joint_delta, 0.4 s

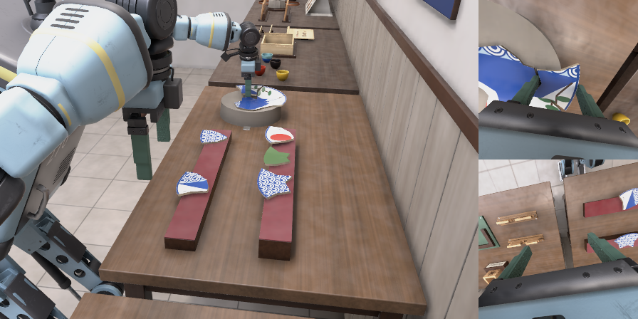R joints 142 56 -78 120 -61 110 -110, 376 -254 309, 0 0 -100, 0 100 0, 110. L joints 121 74 -104 57 88 -79 -15, 472 718 65, 2 16 -99, -3 99 16, 72. Torso joints 396. Base. Camera 543 -831 625, -6 87 -49, 100 7 2

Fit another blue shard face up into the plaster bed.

L499500501499500501495515
